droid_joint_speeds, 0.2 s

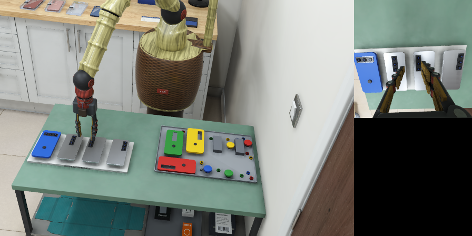R joints 24 42 22 79 -1 36 -28, 635 -266 91, 0 -1 -100, -8 100 -1, 50. Torso joints 300. Base. Camera 1852 208 1220, -78 -6 -62, -14 99 9

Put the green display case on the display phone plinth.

[-0.29, -0.30, 0.18, 0.38, 0.00, -0.26, 0.30, 0.62, 0.000, 0.000, 0.000, 0.00]
